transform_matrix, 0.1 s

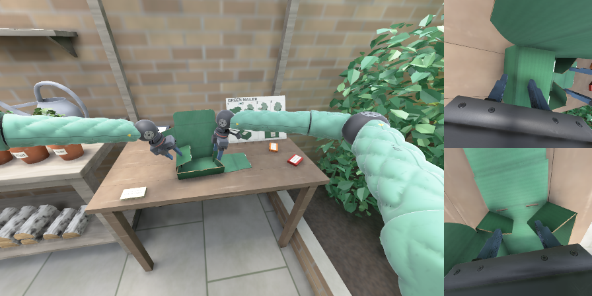R 817 -87 880, 8 19 -98, -99 -10 -10, 69. L 809 128 899, 28 -40 -87, -7 -92 39, 43. Base. Head -9 34. Camera 150 -13 1383, 81 -12 -57, -15 -99 0
right matrix: 0.119 -0.990 0.080 0.817 -0.976 -0.102 0.194 -0.087 -0.184 -0.101 -0.978 0.880; gripper: 0.069
left matrix: 0.956 -0.072 0.284 0.809 0.050 -0.916 -0.397 0.128 0.289 0.394 -0.872 0.899; gripper: 0.043
base: 0.000 0.000 0.000
head: -0.149 0.599

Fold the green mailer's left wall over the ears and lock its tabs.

right matrix: 0.121 -0.992 0.034 0.816 -0.976 -0.113 0.185 -0.087 -0.180 -0.056 -0.982 0.877
left matrix: 0.957 -0.072 0.283 0.808 0.045 -0.921 -0.386 0.127 0.288 0.382 -0.878 0.894
head: -0.148 0.600
